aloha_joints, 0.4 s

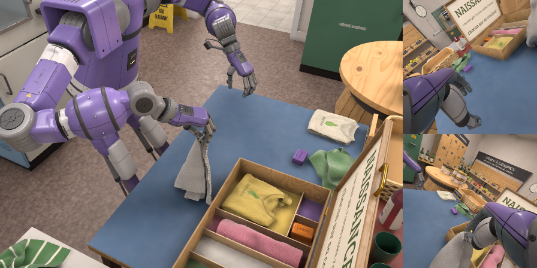R joints 22 70 -10 135 64 -49 17, 405 -191 1024, 15 21 -97, 82 51 24, 0, tips 16 44 122, 22 58 126, 4 56 125, -13 51 122. L joints 36 62 -37 139 37 -70 44, 374 171 947, -2 -5 -100, -95 31 0, 57, tips 15 -11 125, 21 -82 125, 4 -83 126, -12 -83 122. Torso joints 486. Base. Camera 744 -866 1699, -33 67 -66, 89 45 0
[0.628, 1.079, -0.638, 2.419, 0.648, -1.226, 0.772, 0.59, 0.015, -0.011, 0.125, 0.021, -0.082, 0.125, 0.004, -0.083, 0.126, -0.012, -0.083, 0.122, 0.387, 1.218, -0.175, 2.350, 1.111, -0.857, 0.298, 0.00, 0.016, 0.044, 0.122, 0.022, 0.058, 0.126, 0.004, 0.056, 0.125, -0.013, 0.051, 0.122, 0.486, 0.000, 0.000, 0.000]

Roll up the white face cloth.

[0.628, 1.079, -0.638, 2.418, 0.648, -1.226, 0.772, 0.59, 0.015, -0.010, 0.125, 0.021, -0.082, 0.125, 0.004, -0.083, 0.126, -0.012, -0.083, 0.122, 0.389, 1.217, -0.175, 2.350, 1.110, -0.859, 0.299, 0.00, 0.021, 0.079, 0.100, 0.019, 0.031, 0.113, 0.005, 0.044, 0.119, -0.013, 0.051, 0.122, 0.486, -0.019, 0.064, -0.001]
